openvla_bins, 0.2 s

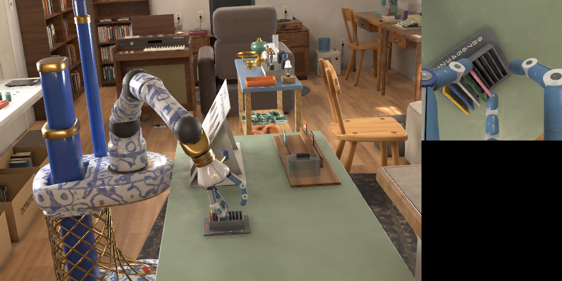R 55 183 1506, 46 84 29, 46 6 -89, 55, tips 0 -37 147, 29 17 146, -31 19 147. Base. Camera 721, -6 -94 -32

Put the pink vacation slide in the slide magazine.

128 128 128 128 128 128 96 128 128 128 128 128 128 128 130 128 128 128 128
